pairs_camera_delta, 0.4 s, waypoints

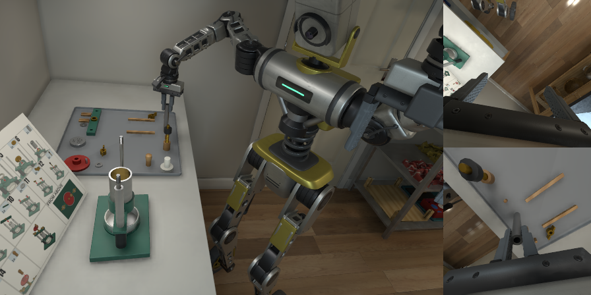R -223 -163 1238, -16 80 58, -96 -26 8, 18. L 224 23 388, -17 80 57, 67 52 -53, 110. Base. Camera 739, 17 -80 -57

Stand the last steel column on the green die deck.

R: position x=-2 y=-28 z=-45 rotation rx=+0.5 ry=-2.6 rz=-1.9 grip=-8 | L: position x=+0 y=+0 z=+0 | base forward=+0 left=+0 turn_left=+0.0
